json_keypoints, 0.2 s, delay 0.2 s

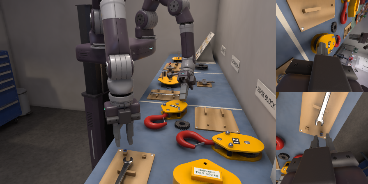R 331 -466 959, 1 0 -100, -70 -72 0, 26. L 372 -37 953, 15 -76 -63, -19 -65 73, 0. Base. Camera 636 -892 1301, -48 81 -34, 86 50 -2
{"right": {"points": [330.3, -466.1, 1079.3, 347.4, -449.7, 959.5, 315.3, -482.8, 959.2]}, "left": {"points": [354.0, 54.2, 1029.0, 370.4, -43.2, 960.2, 374.2, -30.2, 945.5]}, "base": [0.0, 0.0, 0.000]}

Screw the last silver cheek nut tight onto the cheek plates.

{"right": {"points": [330.5, -464.9, 1074.2, 347.6, -448.5, 954.3, 315.4, -481.5, 954.0]}, "left": {"points": [353.5, 53.2, 1025.8, 370.0, -43.9, 956.5, 373.7, -30.7, 941.8]}, "base": [0.1, 0.1, 0.000]}
